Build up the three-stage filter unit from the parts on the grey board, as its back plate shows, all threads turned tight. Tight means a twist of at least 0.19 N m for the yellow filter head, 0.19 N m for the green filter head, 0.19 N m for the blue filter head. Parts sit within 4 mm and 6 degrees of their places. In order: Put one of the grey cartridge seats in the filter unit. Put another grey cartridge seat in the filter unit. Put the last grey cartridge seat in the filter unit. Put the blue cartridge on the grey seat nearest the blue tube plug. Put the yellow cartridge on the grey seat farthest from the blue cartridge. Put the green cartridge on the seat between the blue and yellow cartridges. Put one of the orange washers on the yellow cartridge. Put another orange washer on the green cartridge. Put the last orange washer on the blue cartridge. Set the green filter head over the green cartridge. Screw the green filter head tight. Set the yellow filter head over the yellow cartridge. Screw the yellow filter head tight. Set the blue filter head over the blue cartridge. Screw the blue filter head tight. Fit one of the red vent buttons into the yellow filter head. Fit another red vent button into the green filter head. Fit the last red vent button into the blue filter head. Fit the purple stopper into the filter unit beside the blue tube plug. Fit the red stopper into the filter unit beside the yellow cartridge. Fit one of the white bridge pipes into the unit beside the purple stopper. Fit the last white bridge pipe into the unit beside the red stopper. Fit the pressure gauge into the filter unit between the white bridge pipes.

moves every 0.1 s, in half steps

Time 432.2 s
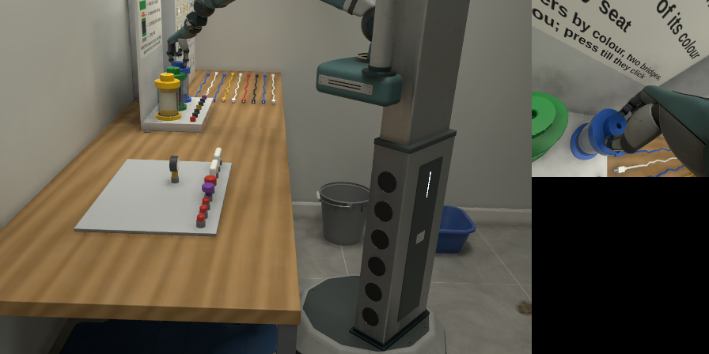C521 R422584752501600500415501553023t515519624i515571625m507544572e518499696

Rm500500497
Rt501516497i502483496m500500497
Rm500500497
Rm500500497
hold
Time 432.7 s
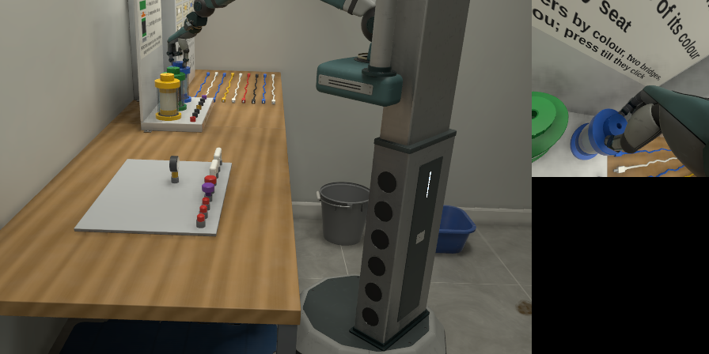C521 R422584752501600500415501553023t515519624i515571625m507544567e518499696

Rm500500497
hold
Rm500500497
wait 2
Rm500501499
hold
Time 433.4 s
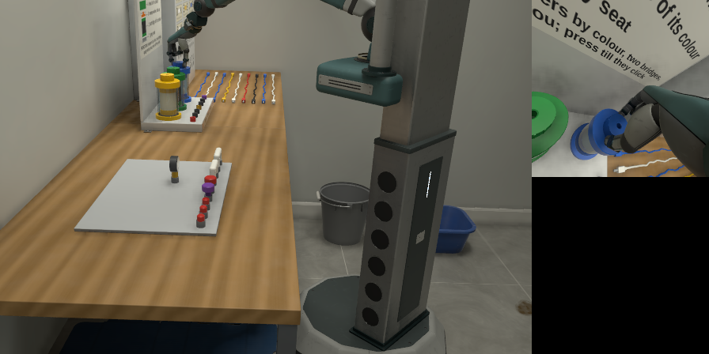C521 R422584752501600500415501553023t515519624i515571625m507545563e518499696

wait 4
Rt501509498i501492498m500500501
Rt500496500i500504500m500500502
Rt498495500i502505500m500500503
Rt491497500i508502500m500500503
Rt484502500i515497500
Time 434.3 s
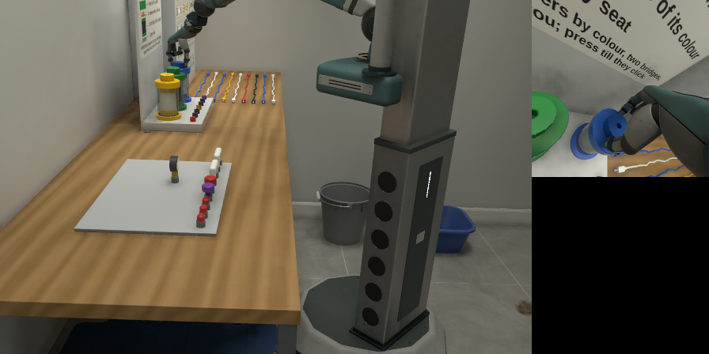C521 R422584752501600500415501553029t512515624i518575625m507545566e518499696

Rt482507500i518493500m500500502
Rt487509500i512491500
Rt498512500i503489499m500500502
Rt508516500i494485497
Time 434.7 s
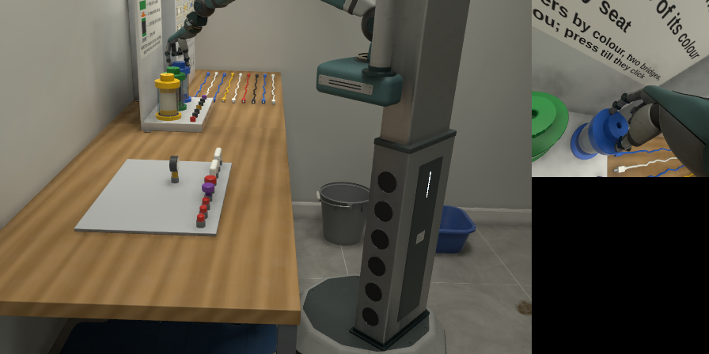C521 R422584752501600500415501553016t494524625i535566625m507544568e518499696

Rt512518499i491484496
Rt514512500i491487496
Rt514511500
Rt516511499i491487495m500500501
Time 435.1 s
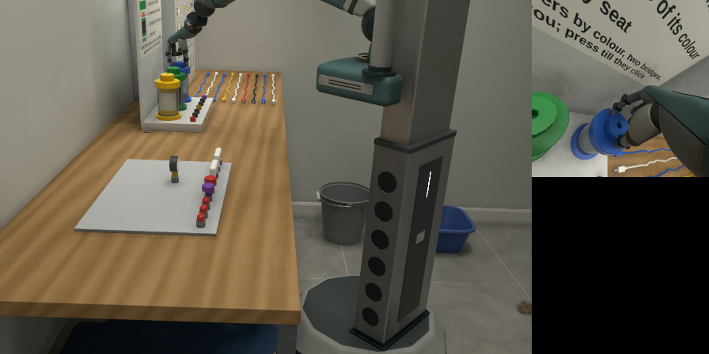C521 R422584752501600500415501553014t496526624i532565626m507544569e518499696

Rt517512498i491487495
Rt518512498i490488495
R502498503t520513497i491488495
Rt520514498i491487496
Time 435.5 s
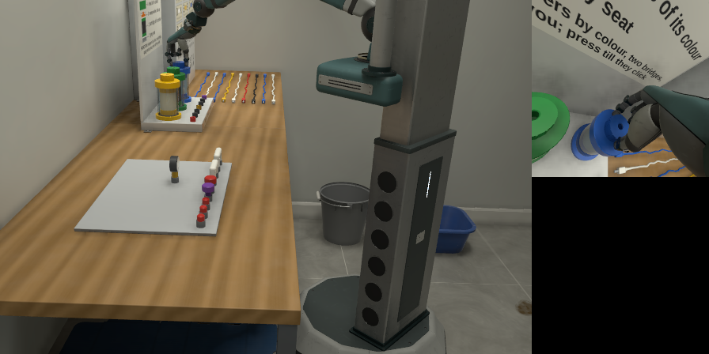C521 R422584752501600500415500553018t498522623i525567625m507544570e518499696

Rt521516497i493486496
Ri494486496
Rt514515498i497487497
Rt512505500i497496499
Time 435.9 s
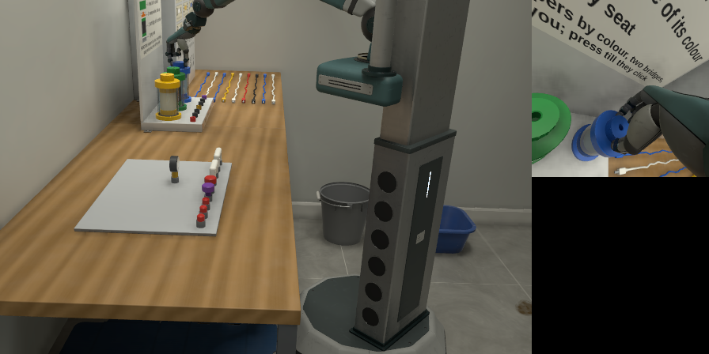C521 R421584751501600500415500553022t502520623i517569625m507544570e518499696

Rt513496501i498506500
Rt512495501i498507500
hold
Ri499502500
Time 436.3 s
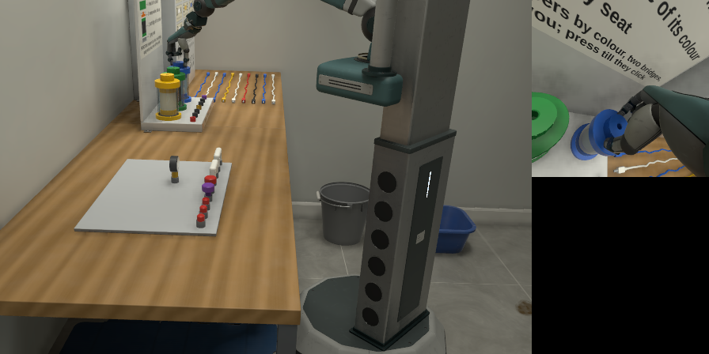C521 R422584752501600500415501553030t514515624i515576626m507544570e518499696

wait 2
Rt500501500i500501500m500500501
Rm500499504
hold
Rt500497500i500505500
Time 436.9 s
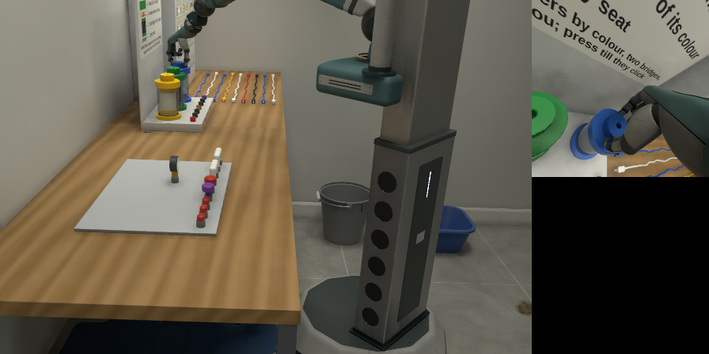C521 R422584753501600500415501553029t515515624i515577626m507544573e518499696

R500500500501500502500
hold
hold
R500494500
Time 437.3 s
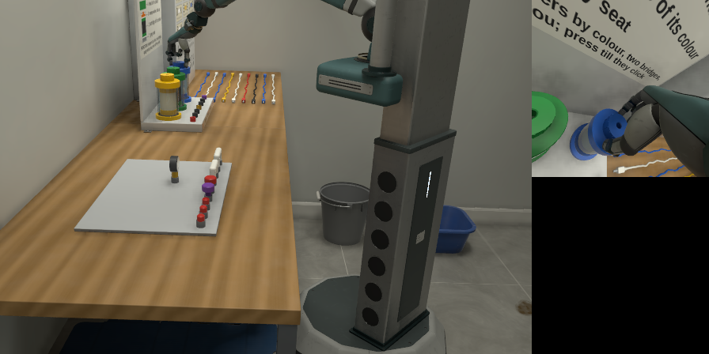C521 R422584752500600500415500553034t515513624i515581626m507543574e518499696

R500478500
R501460497
R504448488
R506450469500498500500
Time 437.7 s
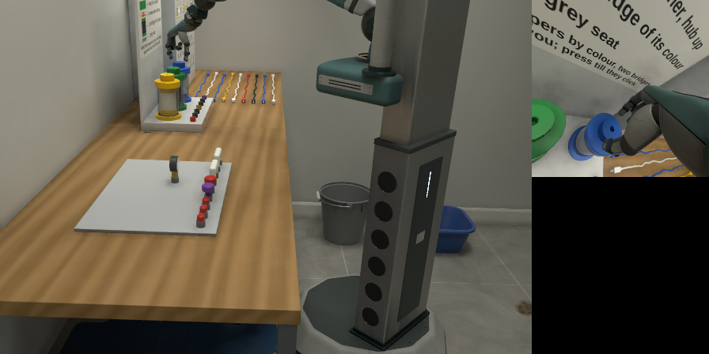C521 R422576751500600500415500553035t515513624i515581626m507543574e520495695

R513474438500494500500
R517498408500490500500
R520506387500486500500
R523504378499484498500
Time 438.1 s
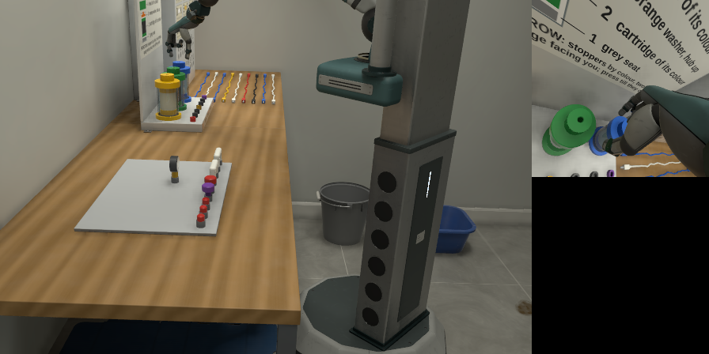C521 R426574733499600500412499547035t515513624i515581626m507543574e524482686

R523502375499482498500
R522500373499482498500t500508500i500493500
R522500373499482498500t500513500i500488500
R524502372499480498500i500488500
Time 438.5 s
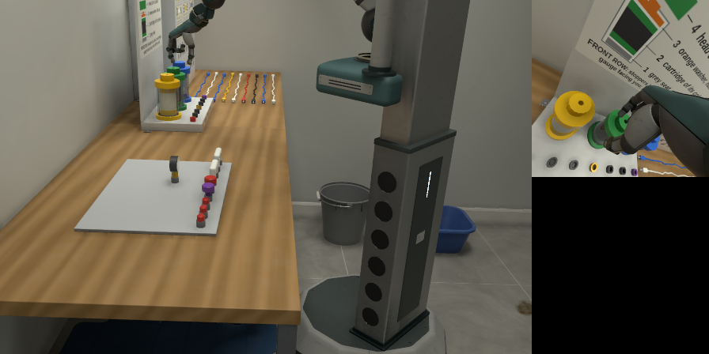C521 R431574706499600500406499534025t515519624i515575626m507543574e529472674

R522504373500480500500t501504499i501496499
R521506372500480500500t500502500i500497500
R521512372499478498500t501502499i501494499
R521516372499478498500t501509499i501488498m500500497
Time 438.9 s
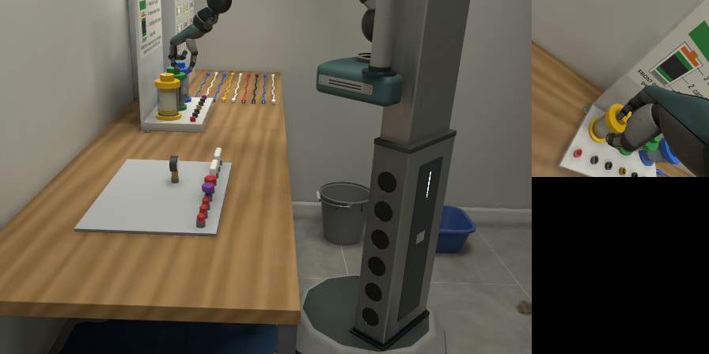C521 R436575679499600500402499519016t515525624i515568625m507543574e532467664

R523520370499478498500t500501500i500498500m499500501
R523522370500476500500t500506499i500496499m500500499
R522524373500476500500t499496501i499506501m500500502
R522524373499476498500
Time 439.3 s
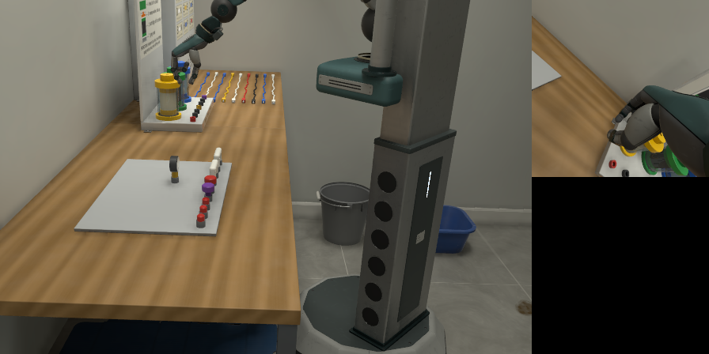C521 R442580652500600500400500501008t515529623i516563624m507543573e533466655

R524524372499476498500
R523524370498474501500
R523524370498474501500
R524524372500474500500i500501500
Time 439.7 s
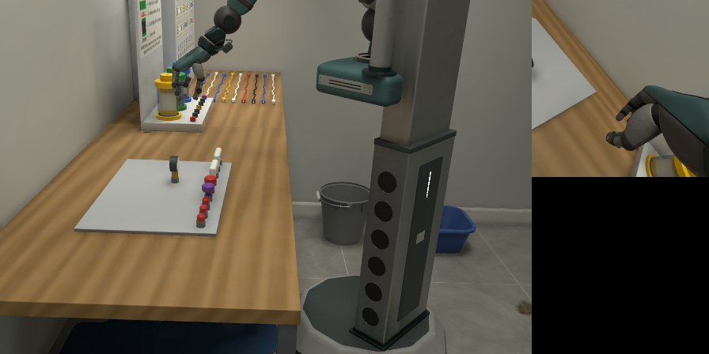C521 R446586625500600500402500482015t515525624i515567625m507543574e532467645

R524524372499476498500
R525522371497476499500
R527524373498476501500
R524524372498476501500
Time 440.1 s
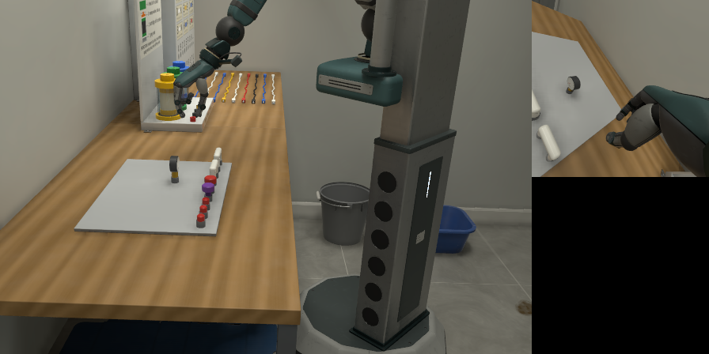C521 R452591599500600500407500464015t515525624i515568625m507543574e530471633

R524524372500476500500
R527524373500476500500
R527524373498478501500
R525522374498478501500
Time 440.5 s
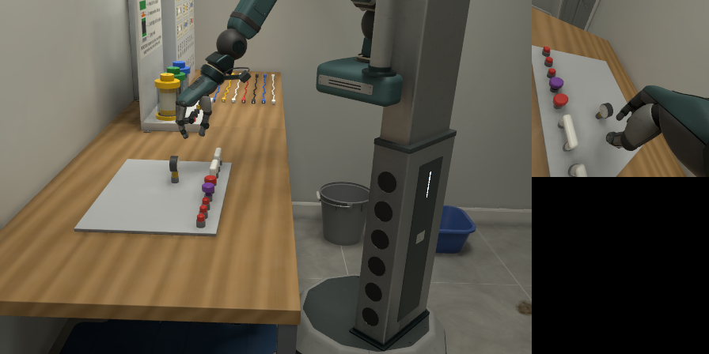C521 R457596571500600500415500447015t515525624i515568625m507543574e529478621

R525522374500480500500
R527524373500480500500
R526524375498482501500
R526524378498482501500
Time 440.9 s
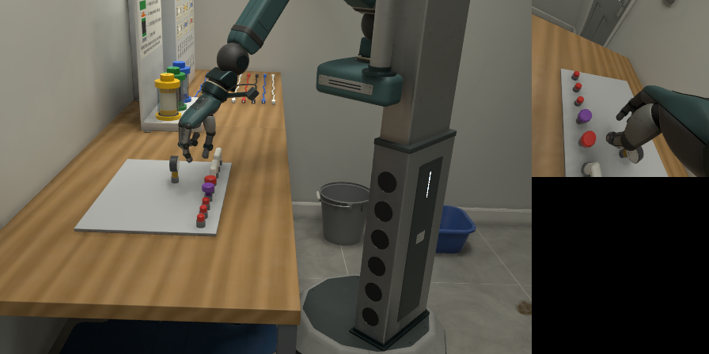C521 R462601544500600500424500435015t515525624i515568625m507543574e529488608

R525524384498484501500
R522524390498486501500
R518524410498488501500
R514524432498490501500
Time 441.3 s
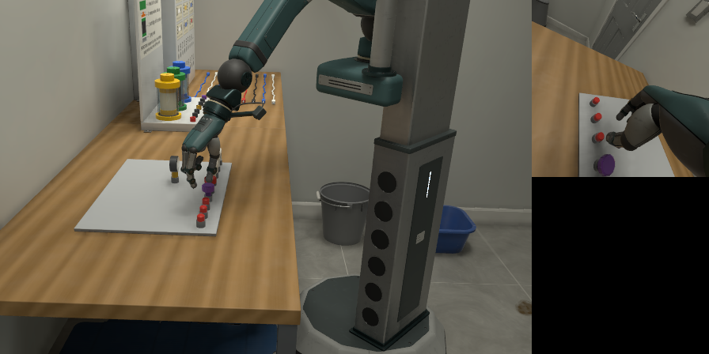C521 R466607521500600500432500427015t515525624i515568625m507543574e531501597

R510522454
R506518474500498500500
R503510491
R501502497498500501500
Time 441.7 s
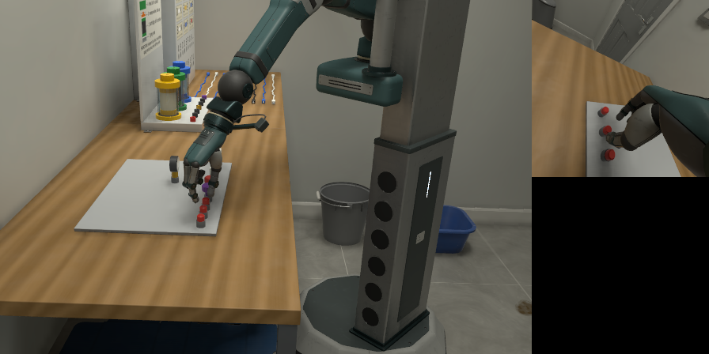C521 R468611515500600500434500425015t515525624i515568625m507543574e531507593

hold
hold
R500510500
R498522501
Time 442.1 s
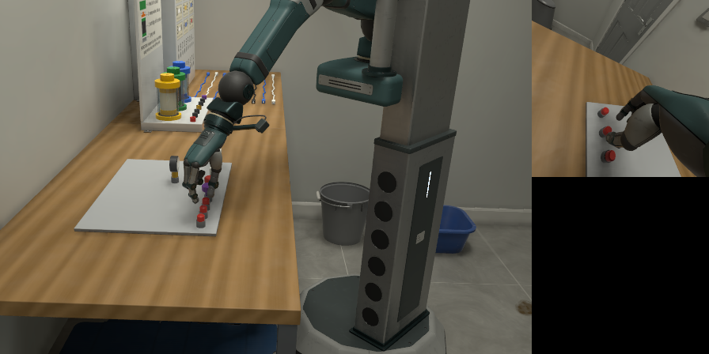C521 R468612514500600499434500425015t515525624i515568625m507543574e531508593

R498526501
R498524501t500505500i500496500
R500518500
R501514502t500505500i500496500
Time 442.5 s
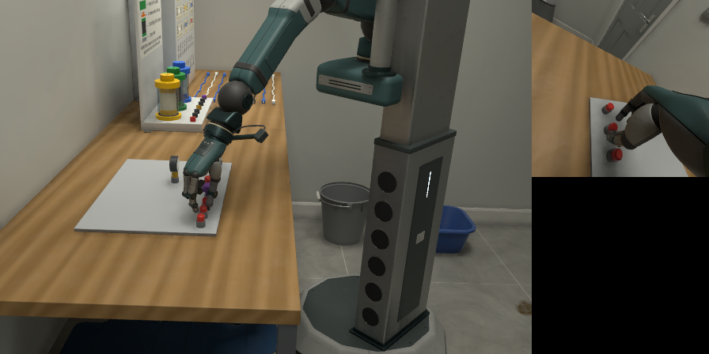C521 R467617514500600500434500425011t515528624i515566625m507543574e530511592

Rt500504500i500496500
R500502500t500504500i500496500
Rt500504500i500496500
Rt500499500i500496500
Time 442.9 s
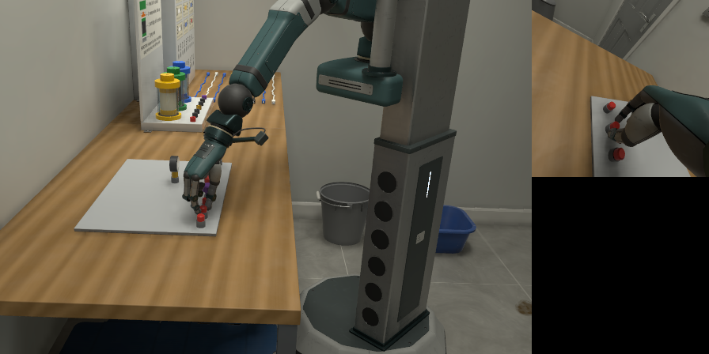C521 R467618514500600499434500425005t515532625i515561625m507543574e530512592

Rt500499500i500495500
Rt500504499i500498499
Rt501510498i501495498m500500498
Rt502516495i502491496m500500497
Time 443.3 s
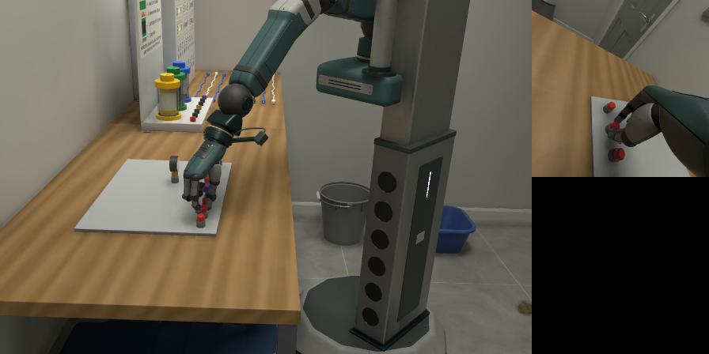C521 R467618514500600499434500425004t515532624i516560625m507544574e530512592

R501496502i502488496m500500497
R500480500m500500497
R498460501t501512496m500500497
R497442509502500499500m500500497
